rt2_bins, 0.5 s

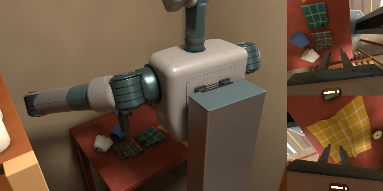R 412 -246 73, 1 -17 -99, 93 -36 8, 37. L 369 180 194, -7 0 -100, -99 -14 7, 39. Base. Camera -601 459 980, 80 -33 -50, -41 -91 -7

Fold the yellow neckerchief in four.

0 118 81 126 120 144 192 175 128 128 128 128 128 128 178 128 128 128
